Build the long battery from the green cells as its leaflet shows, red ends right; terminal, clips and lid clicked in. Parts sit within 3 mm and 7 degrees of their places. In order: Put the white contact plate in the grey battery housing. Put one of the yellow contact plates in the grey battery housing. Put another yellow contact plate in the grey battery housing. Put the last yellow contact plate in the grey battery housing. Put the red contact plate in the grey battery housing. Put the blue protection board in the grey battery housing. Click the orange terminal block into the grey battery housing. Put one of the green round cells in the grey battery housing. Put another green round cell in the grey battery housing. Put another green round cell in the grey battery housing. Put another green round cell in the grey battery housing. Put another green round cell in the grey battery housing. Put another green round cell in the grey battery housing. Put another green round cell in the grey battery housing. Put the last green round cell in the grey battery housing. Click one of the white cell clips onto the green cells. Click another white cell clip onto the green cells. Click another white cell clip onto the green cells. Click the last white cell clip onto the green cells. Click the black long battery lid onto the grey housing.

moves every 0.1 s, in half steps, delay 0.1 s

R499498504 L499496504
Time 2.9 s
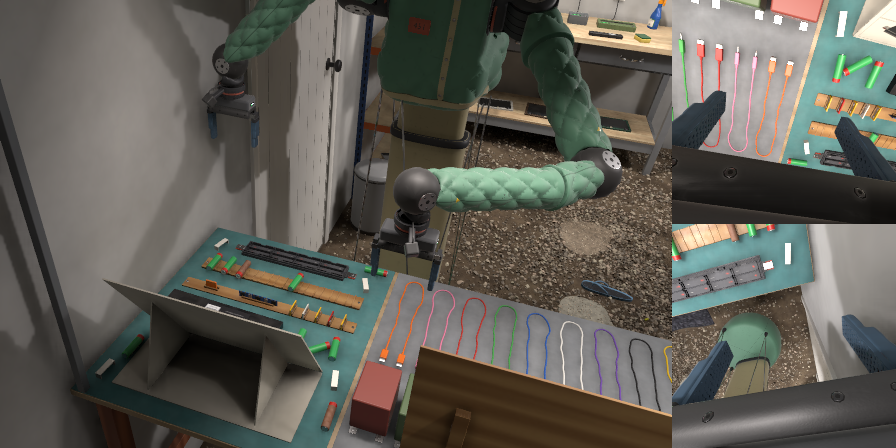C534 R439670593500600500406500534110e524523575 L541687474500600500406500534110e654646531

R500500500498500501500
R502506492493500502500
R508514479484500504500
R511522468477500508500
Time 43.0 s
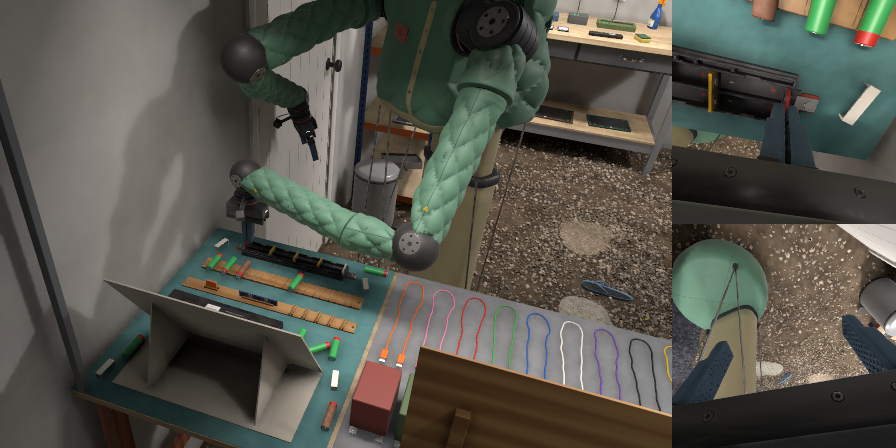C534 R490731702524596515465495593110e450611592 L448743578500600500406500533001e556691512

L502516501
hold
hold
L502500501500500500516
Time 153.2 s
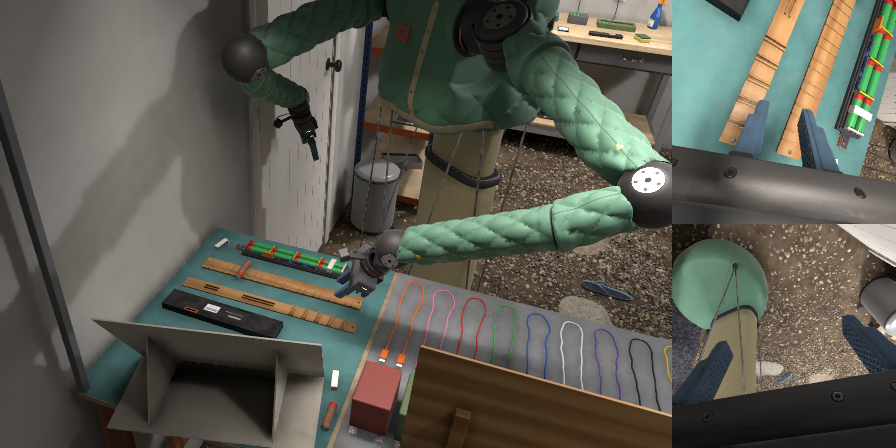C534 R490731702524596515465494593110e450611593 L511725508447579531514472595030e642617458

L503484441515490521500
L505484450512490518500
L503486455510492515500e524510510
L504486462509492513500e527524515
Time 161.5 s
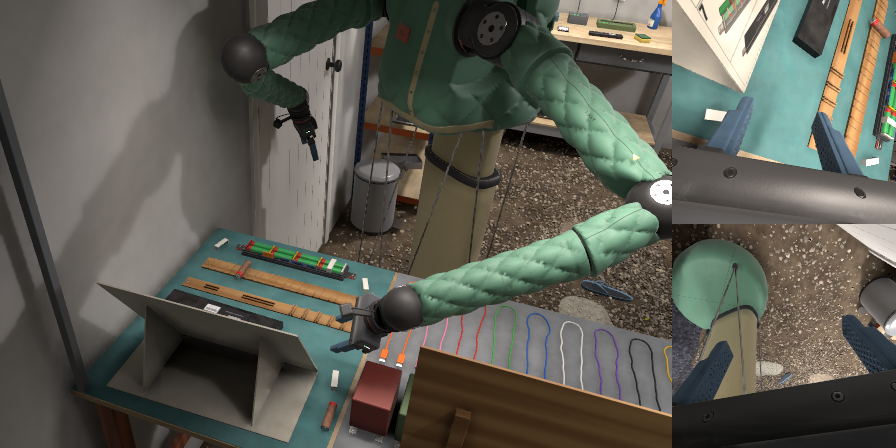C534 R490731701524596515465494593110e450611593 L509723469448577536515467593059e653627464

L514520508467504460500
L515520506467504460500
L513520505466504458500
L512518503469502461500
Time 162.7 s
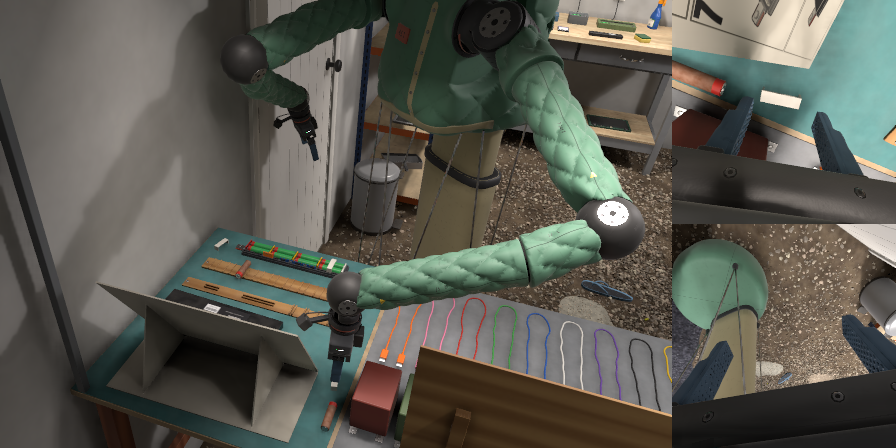C534 R490731701524596515465494593110e450612593 L510738459495600501511500599059e631637461

hold
hold
L499508502
L500520500
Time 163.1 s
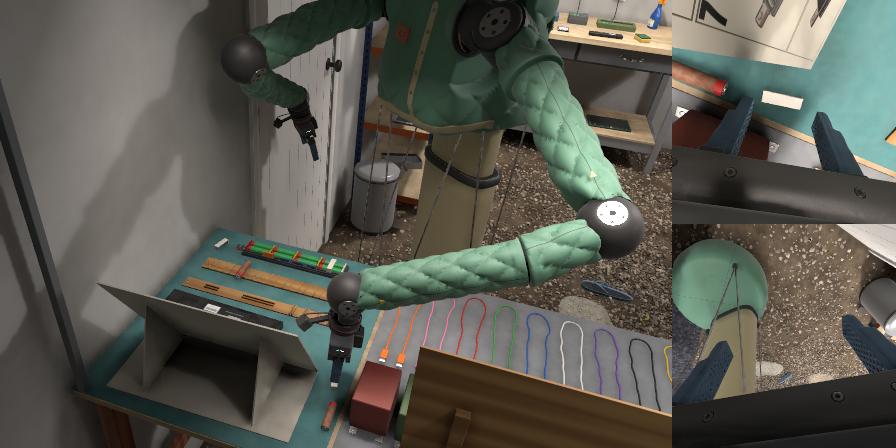C534 R490731702524596515465494593110e450612593 L510738459495600501511500599059e631637461

L500530500
L499530502
L499524502
L501516502
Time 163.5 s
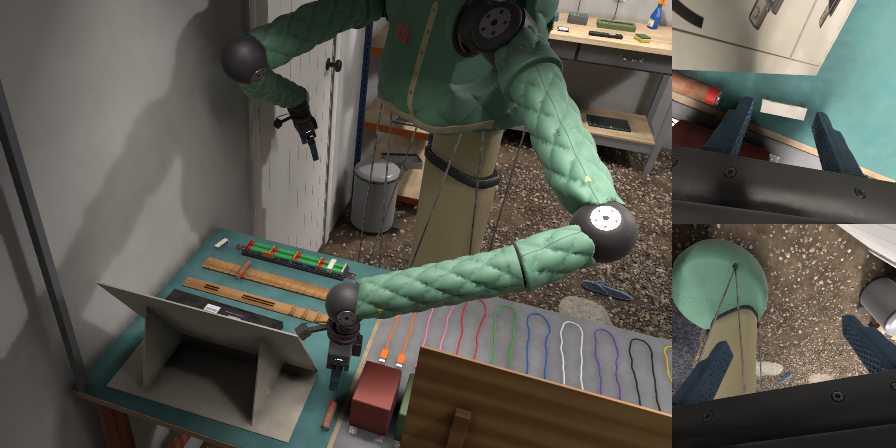C534 R490731701524596515465494593110e450612593 L509745458495600501511500599059e629640462

L501508502
hold
hold
hold
L501496502499500502460
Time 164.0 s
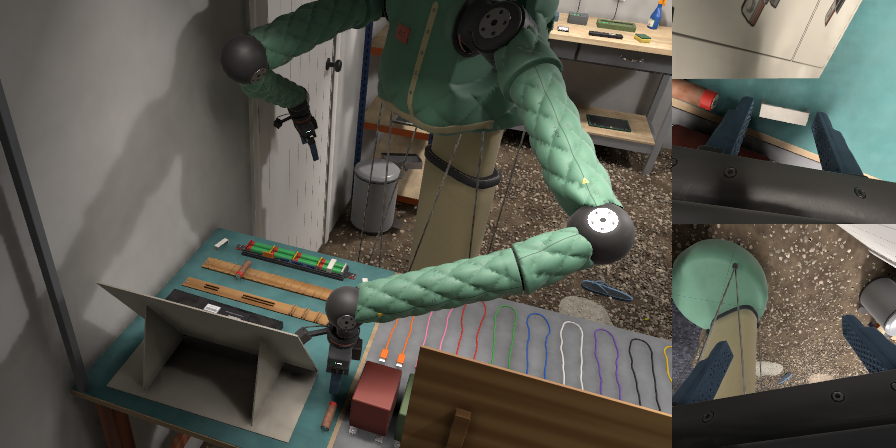C534 R490731701524596515465494593110e450612593 L509747458495600501511500599059e629641463

L501496502499500502460
L501496502500500500460
L499496504500500500490
L499496504498500499490
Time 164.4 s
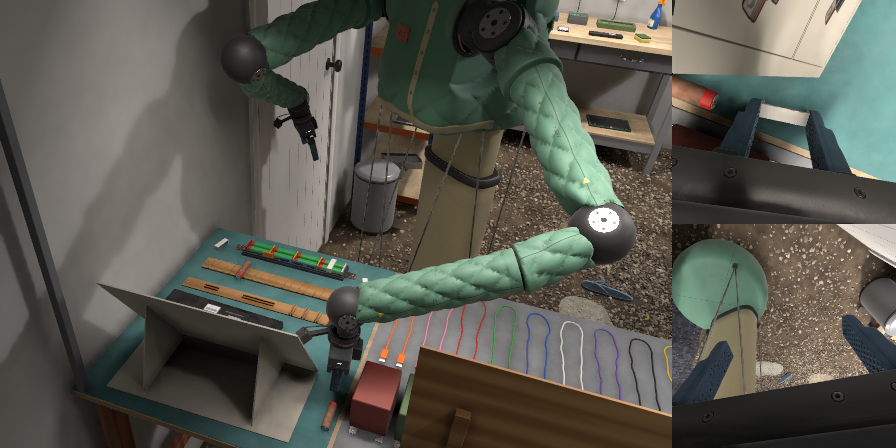C534 R490731701524596515465494593110e450612593 L509747458494600501511500599045e629641463

L501496502498500499490
hold
hold
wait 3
L501478504
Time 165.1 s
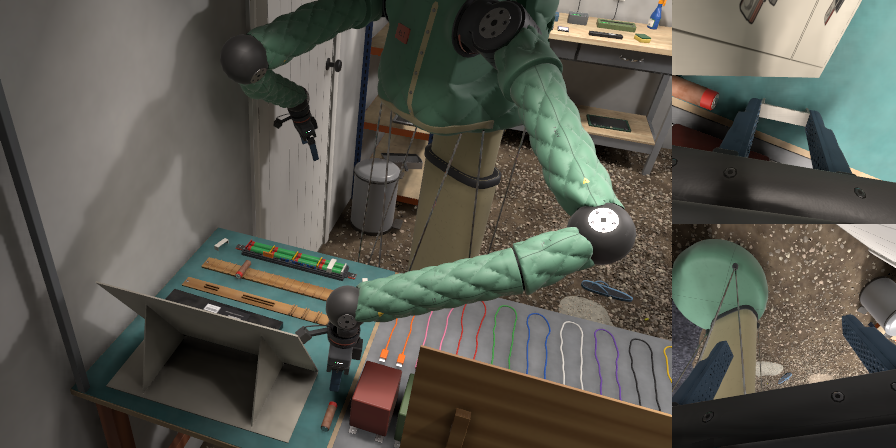C534 R490731701524596515465494593110e450612593 L510747458494600500511500599045e629641463

L500460506
L502452515
L509458529
L514470557
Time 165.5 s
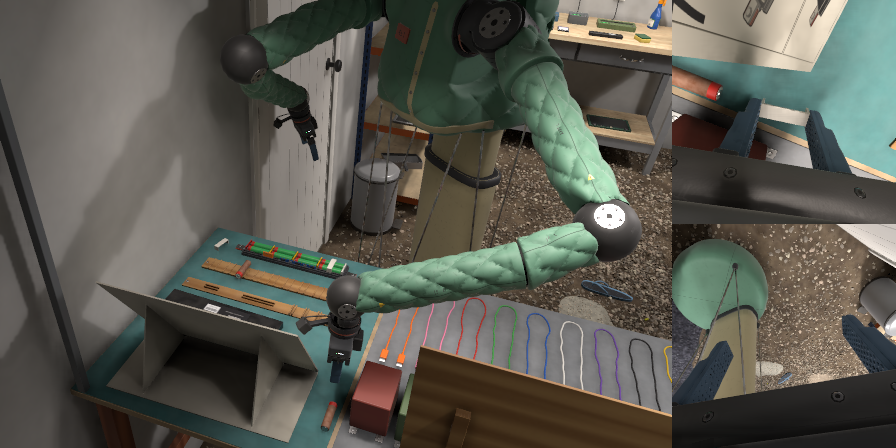C534 R490731701524596515465494593110e450612593 L510740460494600500511501599045e630639462

L517482583
L507484601500504500500
L491480611500506500500
L479484621500508500500e463532507
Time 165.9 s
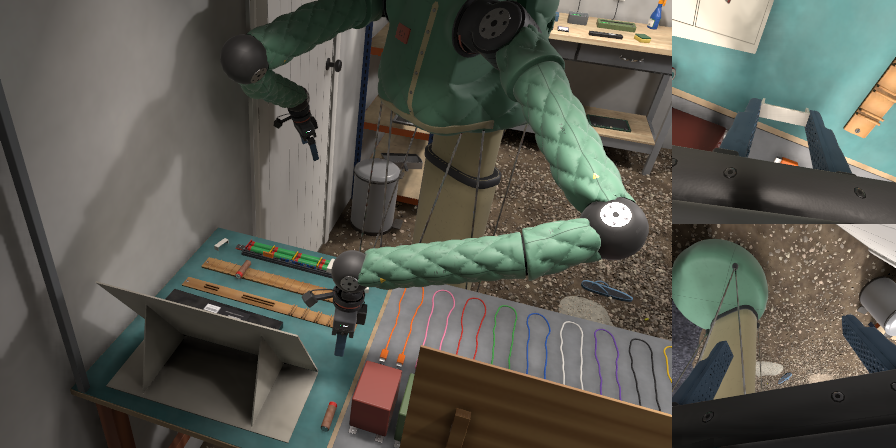C534 R490731702524596515465494593110e450612593 L511736477494600500513501599045e633638462

L472492631502510501500e450542510
L469496634502510501500e443550514
L467500640500510500500
L469500634500510500500
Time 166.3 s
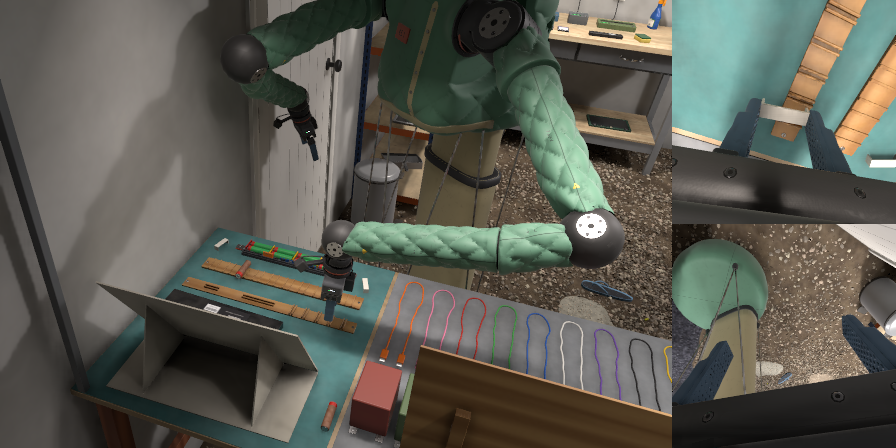C534 R490731701524596515465494593110e450611593 L506735503494600501519500598045e626645464

L468502636500510500500
L468500638500510500500
L468500636500510500500
L471500633500510500500e418560538
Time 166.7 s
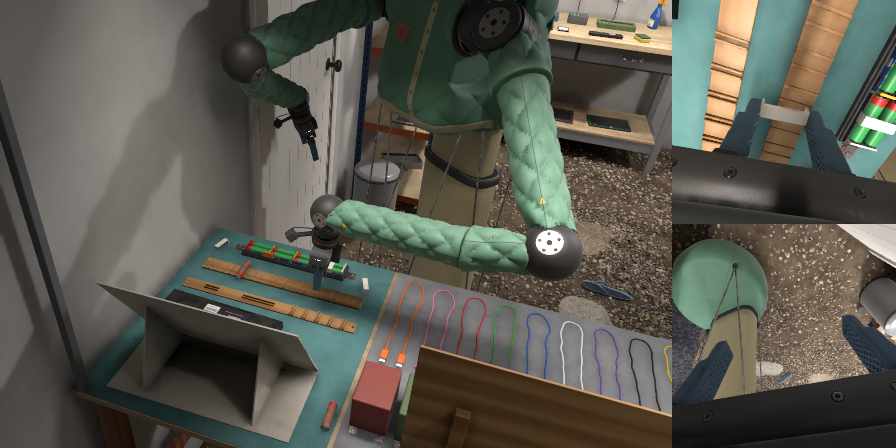C534 R490731701524596515465494593110e450611592 L498736534494600501527501596045e609662472

L471502633500508500500e415558542
L473502619500508500500
L477506602500508500500
L487508567
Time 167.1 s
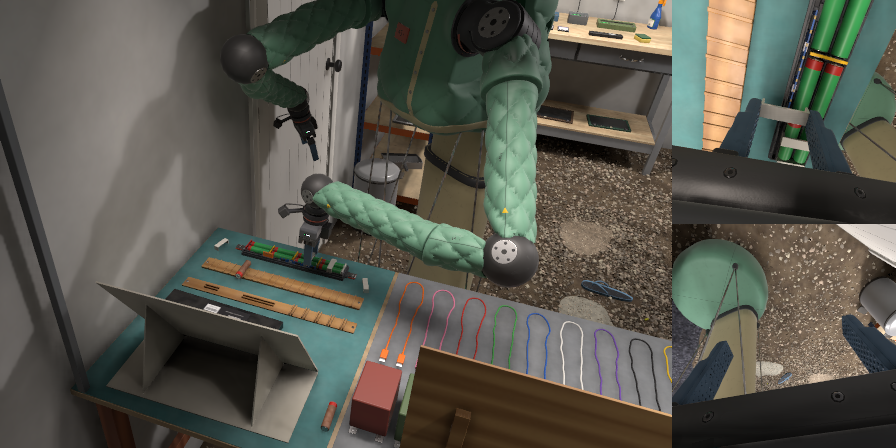C534 R490731701524596515465495593110e450611592 L492737558494600501533501595045e594673480

L492508539
L497504518
hold
hold
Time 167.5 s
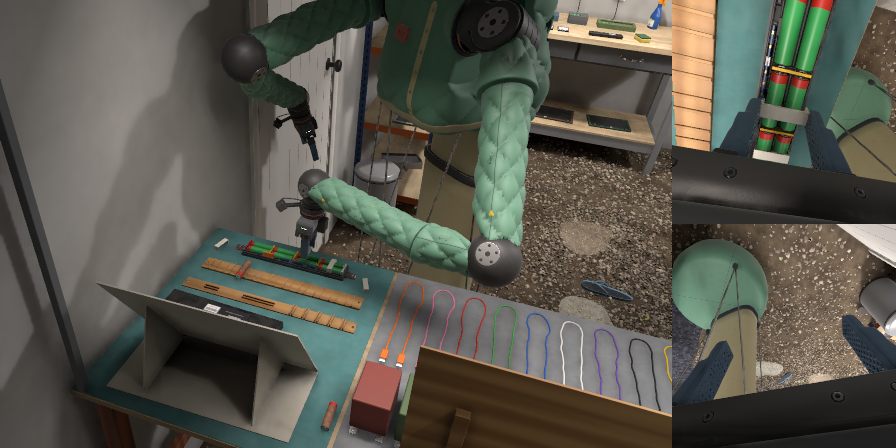C534 R490731701524596515465494593110e450611592 L491739563494600501533501594045e591676483

hold
L501508502501502498500
L503520503
L503524503
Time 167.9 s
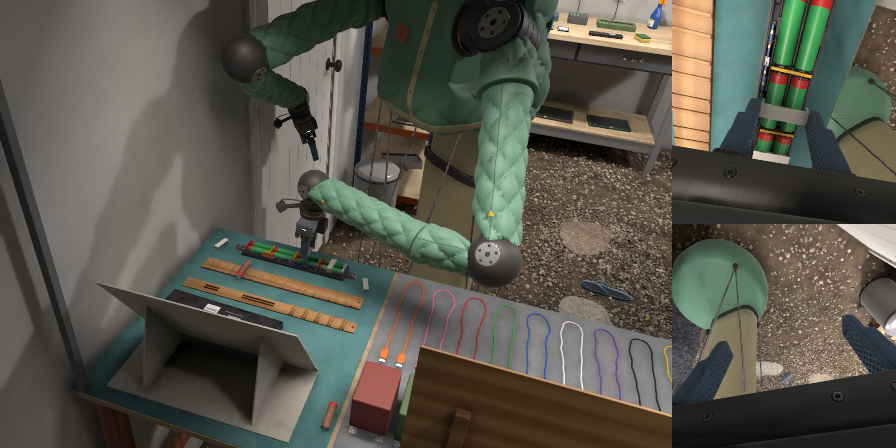C534 R490731701524596515465494593110e450611592 L491740563495600502534500594045e591676483

L503520503
L501510502
hold
hold
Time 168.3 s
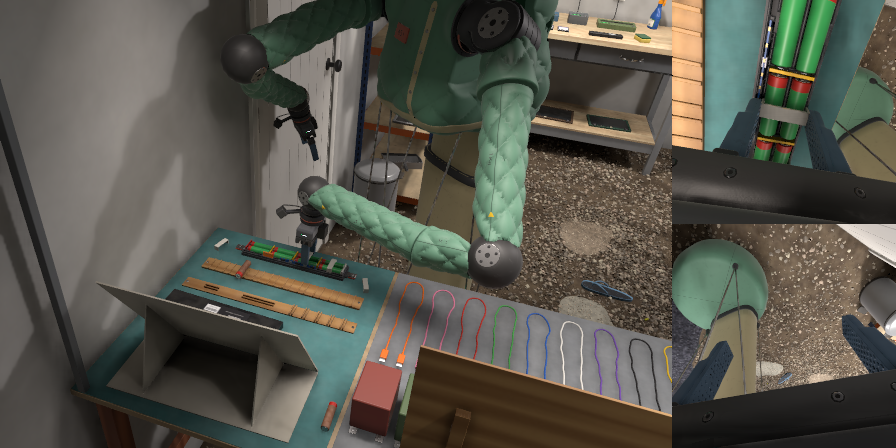C534 R490731701524596515465494593110e450611592 L492744563495600502534500594045e592677484

hold
L501498502500500500510
L501498502500500500508
hold
hold
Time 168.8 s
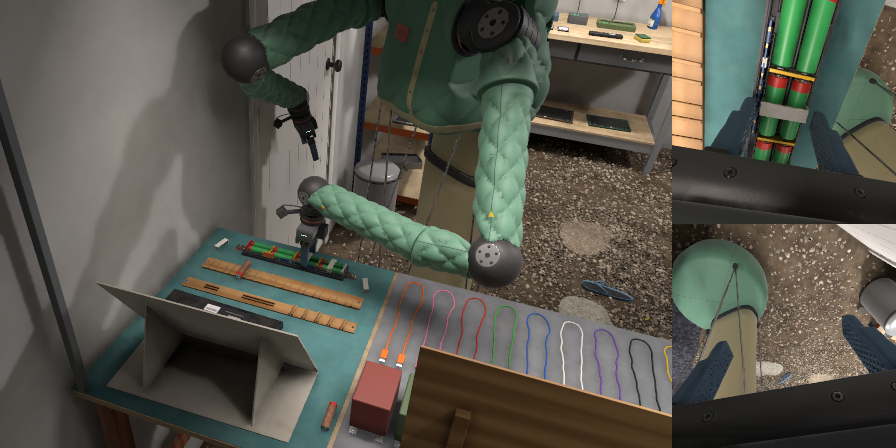C534 R490731701524596515465494593110e450611592 L492744563495600502534500594055e592677484

L501494502
L499486502
L499484502499500498500
L498490501498500491500
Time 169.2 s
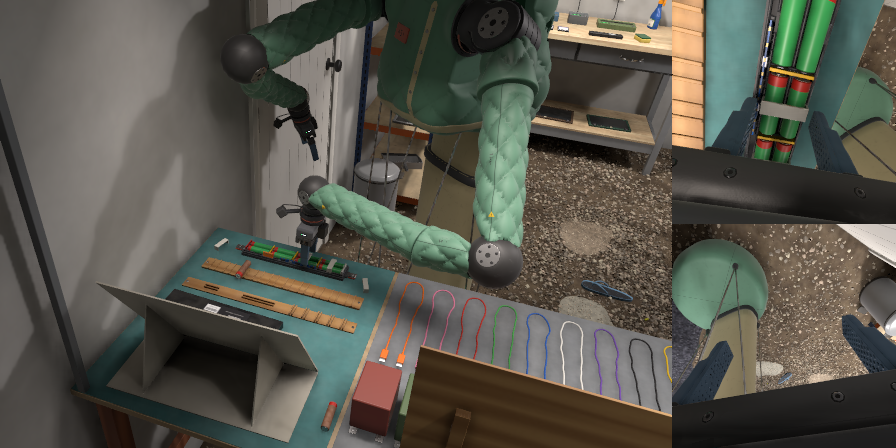C534 R490731701524596515465494593110e450611592 L492743563495600502534500594053e592677484

L497496503496500491500
hold
L501498502499500498500
hold
